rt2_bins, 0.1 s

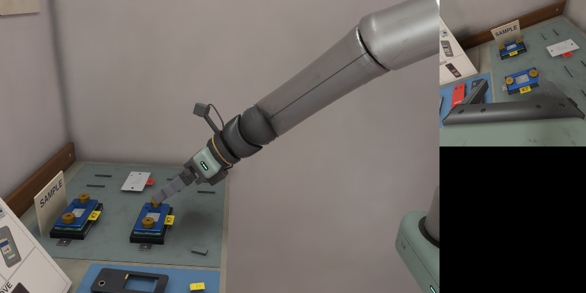R 636 -12 979, 76 -4 -64, -18 -97 -15, 110. Base. Camera 523 627 1337, 2 -92 -38, -100 -4 4

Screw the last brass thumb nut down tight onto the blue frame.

1 128 128 128 128 128 128 0 128 128 128
